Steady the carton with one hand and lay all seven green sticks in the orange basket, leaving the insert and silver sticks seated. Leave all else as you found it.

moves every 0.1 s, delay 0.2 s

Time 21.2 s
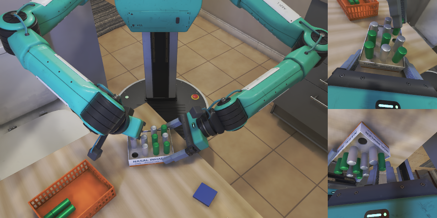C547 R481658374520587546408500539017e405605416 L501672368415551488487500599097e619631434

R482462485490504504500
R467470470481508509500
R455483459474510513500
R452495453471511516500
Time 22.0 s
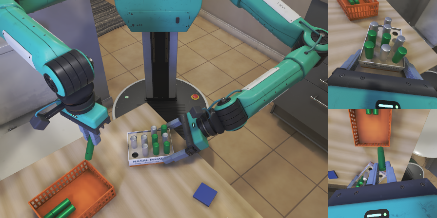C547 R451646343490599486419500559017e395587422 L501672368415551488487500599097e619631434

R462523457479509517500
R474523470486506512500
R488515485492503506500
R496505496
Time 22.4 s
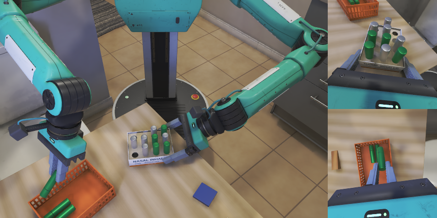C547 R437654328468588465426500568017e398589421 L501672368415551488487500599097e619631434

hold
hold
hold
hold
R500512501500500501500e506506496
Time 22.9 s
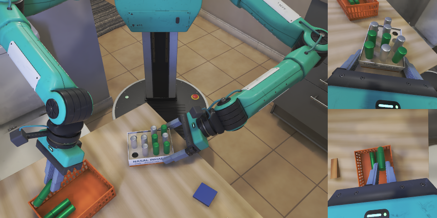C547 R436655327467587463427501568017e398590421 L501672368415551488487500599097e619631434

R500524501e507510495
R500531500
R500528500
R500519501
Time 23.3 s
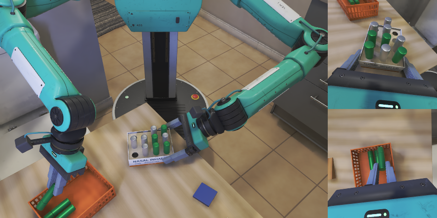C547 R436664327466586463427500568017e400593419 L501672368415551488487500599097e619631434

R500509501500500500510
R500502501500500500506
hold
hold
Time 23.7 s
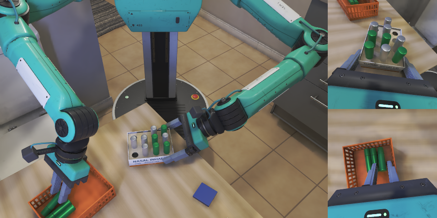C547 R436670327466586463427500568027e400596419 L501672368415551488487500599097e619631434

hold
hold
hold
hold
hold
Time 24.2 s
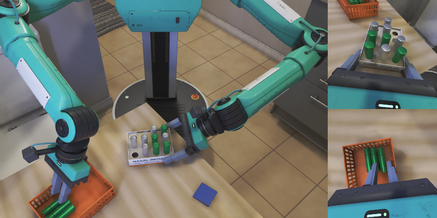C547 R436670327466586463427500568023e400596419 L501672368415551488487500599097e619631434

hold
R507486506502500498500
R517472513504499496500
R533467524506498494500
R547472534509497492500
R556479539511497490500
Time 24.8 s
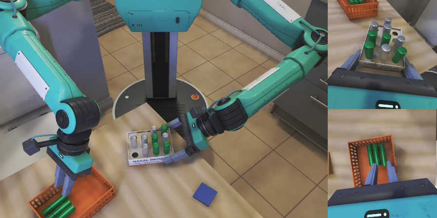C547 R446660334472591468426501567023e400591420 L501672368415551488487500599097e619631434

R559485541512498490500
R560491542513498490500e520498494
R561494542513497490500
R560498542512497490500
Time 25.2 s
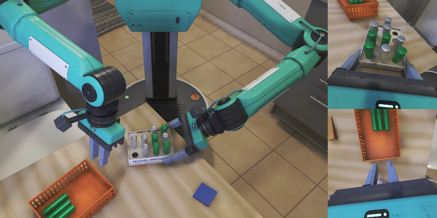C547 R468654348485597482424500565023e405588419 L501672368415551488487500599097e619631434

R558503540512497491500
R547509533509498493500
R534512524506499495500
R517508513
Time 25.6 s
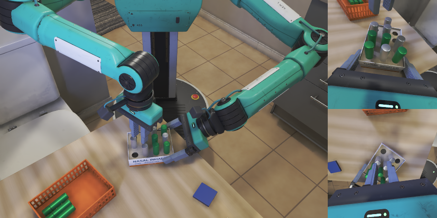C547 R491655364498600497421500562023e414591416 L501672368415551488487500599097e618631434

R506503505
R500499501
R499499501
hold
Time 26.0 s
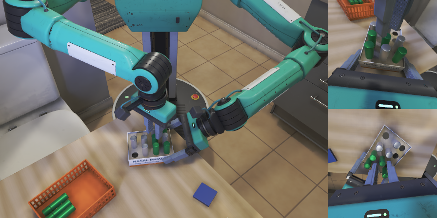C547 R496658367500600499421500561023e416593415 L501672368415551488487500599097e618631434

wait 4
R499505501
R499511501
R500517501
R500519501
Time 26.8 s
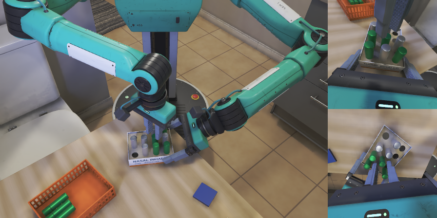C547 R496661367500600499421500561023e416594415 L501672368415551488487500599097e618631434

R500514501
R499507501
hold
hold
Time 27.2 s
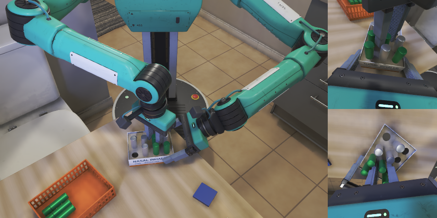C547 R496666367500600499421500561023e416597414 L501672368415551488487500599097e619631434

R500499500500500499490
hold
hold
hold
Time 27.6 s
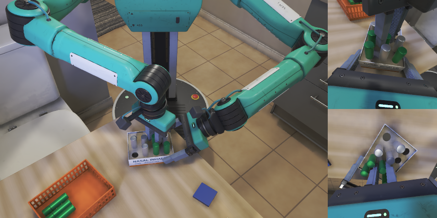C547 R496666367500600499421501561017e416597414 L501672368415551488487500599097e619631434

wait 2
R499489501
R499478502
R499469502
R499464500500500501500
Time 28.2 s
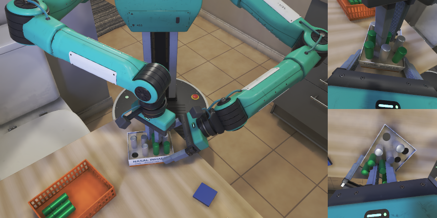C547 R496662367501600499421501561017e415595415 L501672368415551488487500599097e619631434

R495456496499500502500
R488452489496500503500
R470463473490501508500
R454480456483503514500
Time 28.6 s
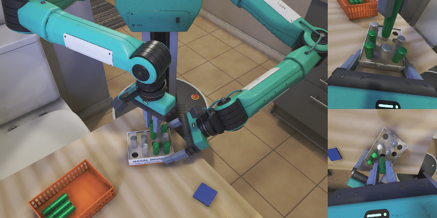C547 R494645365498600497421501561017e415586416 L501672368415551488487500599097e618631434

R445493446480504517500e498485505
R443499444479503517500
R444505444479502517500
R445510444479503517500
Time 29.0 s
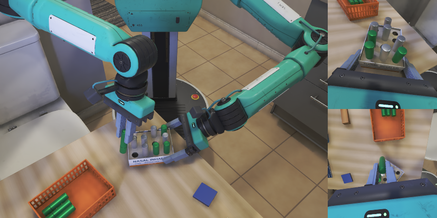C547 R473640344476593472424500565017e413580419 L501672368415551488487500599097e619631434

R447516446479503517500
R451522450481502517500
R462527463485501514500
R476528477490501509500
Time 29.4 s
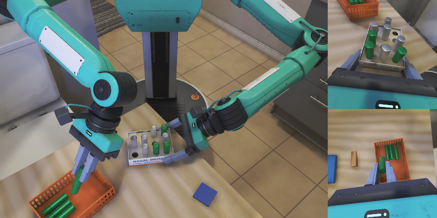C547 R450646321454574450426500568017e415584417 L501672368415551488487500599097e619631434

R489518490494500504500
R497507497
hold
hold
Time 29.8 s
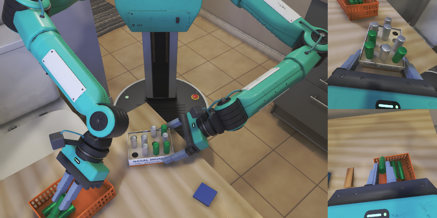C547 R444653315448564444427500568017e416590415 L501672368415551488487500599097e619631434

hold
hold
R500501501
hold
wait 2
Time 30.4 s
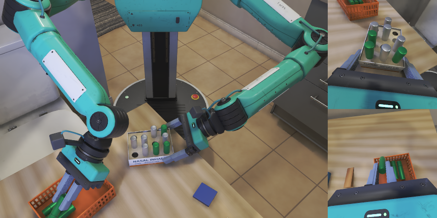C547 R444654315448564444427500568017e416590415 L501672368415551488487500599097e619631434

R500510502
R500522502499501501500
R499530501
R500528500500500500500e509517496
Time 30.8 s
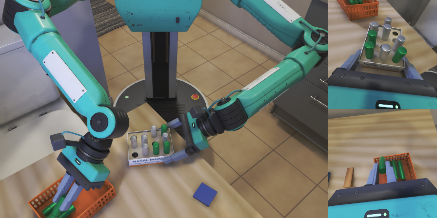C547 R444657315448565444427500568017e417593415 L501672368415551488487500599097e619631434

R500519500
R500508501500500500510
R499502502500500500505
hold
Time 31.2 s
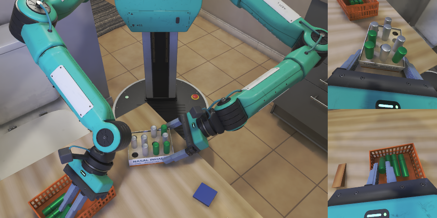C547 R445667315448564444427500568019e419597414 L501672368415551488487500599097e619631434

hold
hold
hold
hold
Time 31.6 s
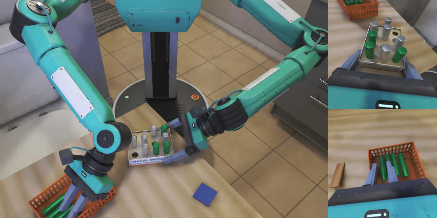C547 R444668315448564444427500568022e419597414 L501672368415551488487500599097e619631434

hold
hold
R499498501
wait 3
R505487505503501496500
R512475511508502492500
R523470521515503485500
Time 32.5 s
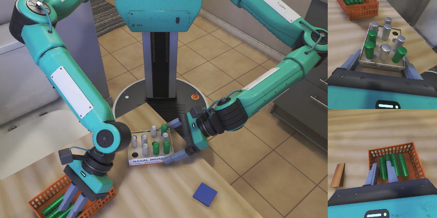C547 R444667315448565444427500568022e418596414 L501672368415551488487500599097e619631434

R534474531521505480500
R540479536523506476500
R542485537523506475500
R542490538522506474500
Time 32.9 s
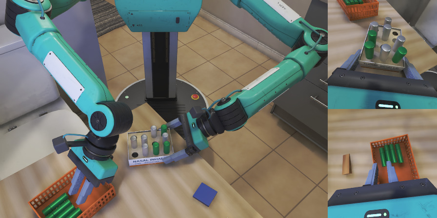C547 R456656325463586465431500573022e417591415 L501672368415551488487500599097e619631434

R543493538522506474500
R543495538522506474500
R543497539521505473500
R542502539520506472500
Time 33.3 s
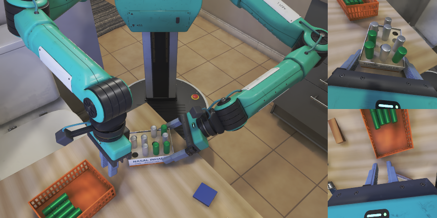C547 R474652340496600496438501579022e416595415 L501672368415551488487500599097e619631434

R540505537519506473500
R534509531515505479500
R525511523509503487500
R513508513505501493500
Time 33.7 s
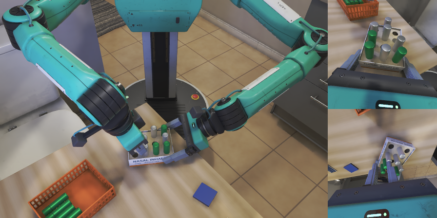C547 R491653355534591521445501584022e411606415 L501672368415551488487500599097e619631434

R504503505
hold
hold
R500505501
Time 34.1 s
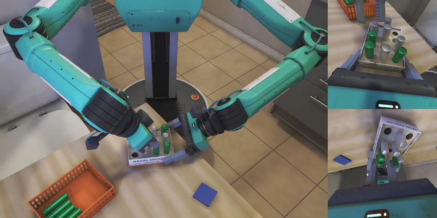C547 R496656359542587527447500585022e410610415 L501672368415551488487500599097e619631434

R501511502499501500500
R503516503
R503517504
R503513503
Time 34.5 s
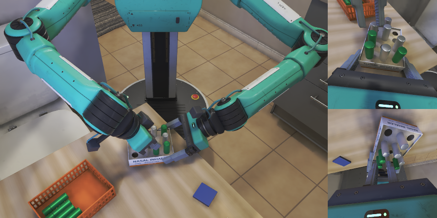C547 R497659360543587526447501585022e410612415 L501672368415551488487500599097e619631434

R502507502
hold
hold
R499499501500500500491
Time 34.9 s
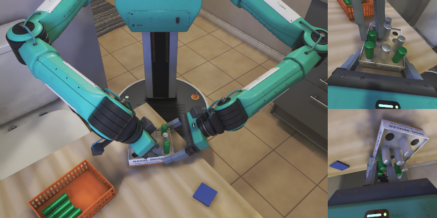C547 R498664360543587526447501585022e411614415 L501672368415551488487500599097e619631434

hold
hold
hold
R500499501500500500495
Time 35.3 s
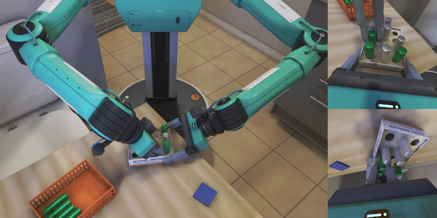C547 R498664360543587526447501585017e410614415 L501672368415551488487500599097e619631434

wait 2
R499489501
R499479501
R499470501
R499466502
R498456500500499501500
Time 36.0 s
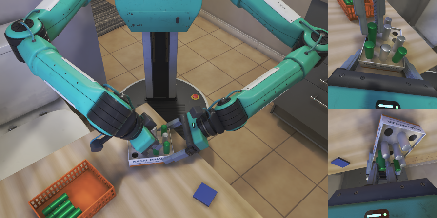C547 R498657360543587526447501585017e410610415 L501672368415551488487500599097e619631434

R493452498498499504500
R480463490491496513500
R466481481485494522500
R458494475481493527500e509467503
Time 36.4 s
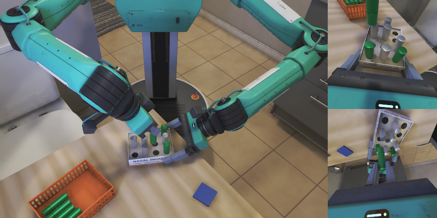C547 R494640358535591522445501584017e412599415 L501672368415551488487500599097e619631434

R454502474479492528500e504471504
R452508474478492528500
R450515474477493527500
R450523474476493526500
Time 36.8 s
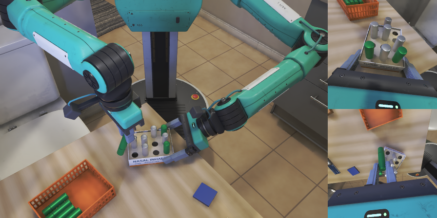C547 R476640347495600496436500577017e412586417 L501672368415551488487500599097e618631434

R452529475477492525500
R463532482481494520500
R478531490486495513500
R490521496493497506500
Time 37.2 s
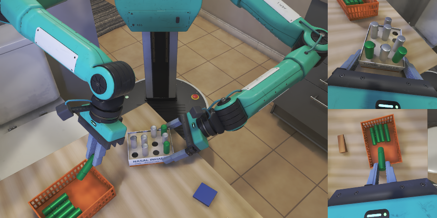C547 R457651337465586464429500570017e407585419 L501672368415551488487500599097e619631434

R496508500498499502500
R499501501
hold
hold
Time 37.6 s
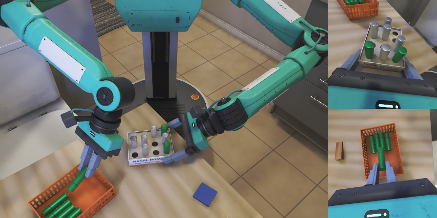C547 R454656336461582458427500568017e407587418 L501672368415551488487500599097e619631434

R500499501
R500506501
R500517500
R499527500
R499530500499500500500
R500525500
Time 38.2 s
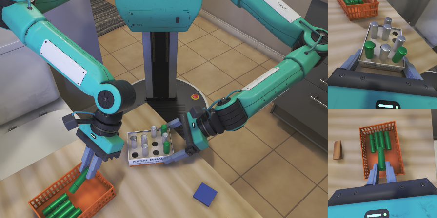C547 R454661336461582458427500568017e407590417 L501672368415551488487500599097e619631434

R500514501
R500504501500500500510
R500500501500500500506
hold
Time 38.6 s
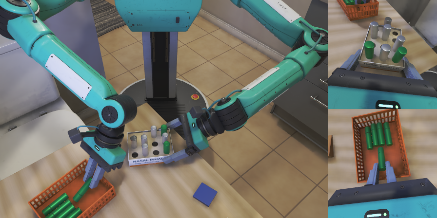C547 R454670336461582457427501568017e408594417 L501672368415551488487500599097e619631434

hold
hold
hold
R504486503504498496500
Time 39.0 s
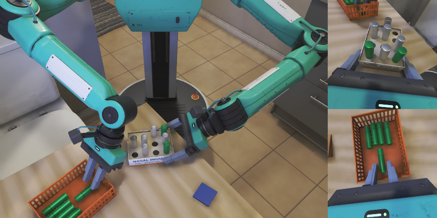C547 R454670336461582457427500568023e408595416 L501672368415551488487500599097e619631434

R512474507509496492500
R525468513516494487500
R537471520522492482500
R545476523525490480500
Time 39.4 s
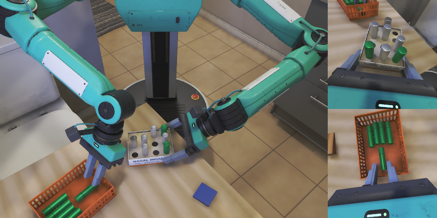C547 R458663338469588464424500565023e407592417 L501672368415551488487500599097e619631434

R548482524526489481500
R551488525528490482500
R551491525528490483500
R551496526528490484500
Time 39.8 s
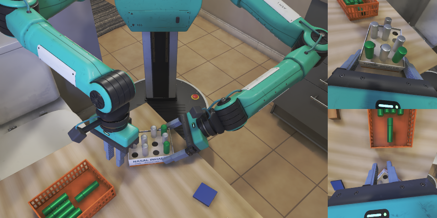C547 R477654347498600496416500554023e414595415 L501672368415551488487500599097e619631434

R549500525527490485500
R540506520522492489500
R528510514515495493500
R514508509
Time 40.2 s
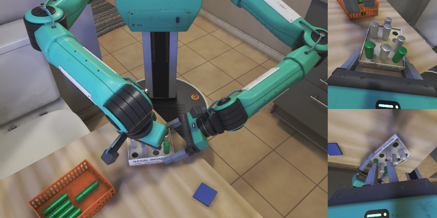C547 R498654357517591537409500542023e435605412 L501672368415551488487500599097e618631434

R503503504502500499500
R498499501
hold
R500500502
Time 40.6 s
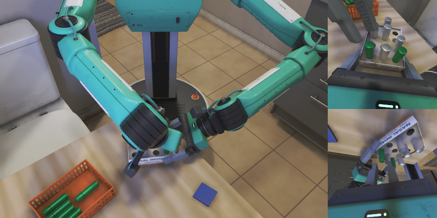C547 R504656359520587546408500539023e440608412 L501672368415551488487500599097e619631434

R500504504
R500510505
R500515506
R501517506
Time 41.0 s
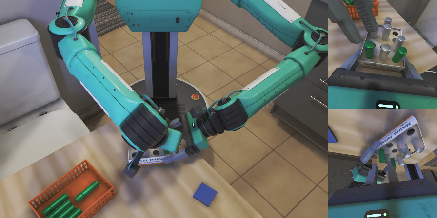C547 R504658360520587546408500539023e439609412 L501672368415551488487500599097e618631434

R500512505
R500506503
hold
hold
